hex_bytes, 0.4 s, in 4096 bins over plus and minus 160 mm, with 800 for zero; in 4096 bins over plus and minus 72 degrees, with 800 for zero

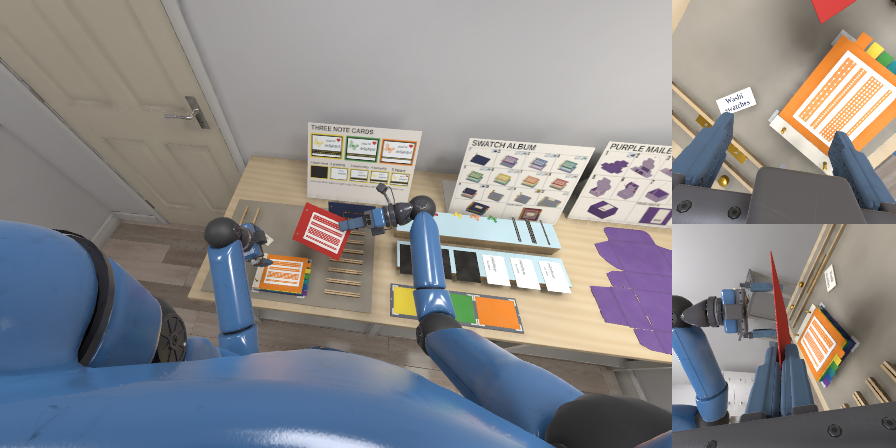R 23 625 394, -95 32 -4, 26 82 51, 5. L -230 703 362, 13 94 32, 36 25 -90, 94. Base. Head 11 57. Camera 843, 0 84 54, 100 0 0

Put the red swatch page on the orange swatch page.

800800800800800800FF490770F75786D86C9C3000800800800800800
